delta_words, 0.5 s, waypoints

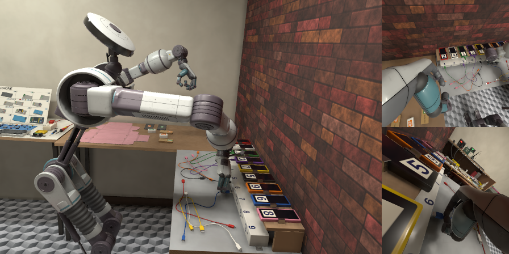R 192 686 1260, -9 99 -15, -11 -16 -98, 0, tips 22 48 134, 28 65 136, 8 54 88. L -27 288 1850, -33 81 -49, -90 -42 -8, 9, tips 24 -37 133, 26 -80 135, 9 -54 93. Base. Camera 707, 2 28 96, 100 -6 0

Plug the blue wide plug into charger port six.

R left 1 tipaway 0t502505497i501496498m500500500 L near 1 tipaway 0 open 1t500500500i499499500m500500500 B500500500
